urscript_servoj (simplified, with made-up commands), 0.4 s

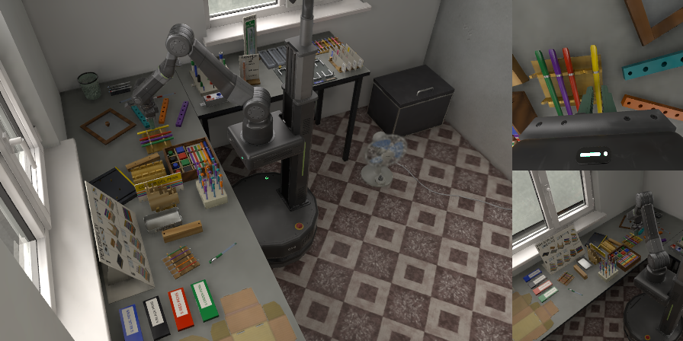R joints 29 51 83 0 46 -25, 487 -315 56, 0 0 -100, -7 -100 0, 15. Torso joints 415. Base. Camera 735 1463 1514, -28 -63 -72, -90 43 -2
servoj([0.5113, 0.8853, 1.4536, -0.0001, 0.8043, -0.4434])
rq_move(220)
set_torso([0.415])
set_base([0.000, 0.000, 0.0000])

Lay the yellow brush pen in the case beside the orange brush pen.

servoj([0.5114, 0.9188, 1.4583, 0.0003, 0.7654, -0.4469])
set_base([0.000, 0.000, -0.0001])
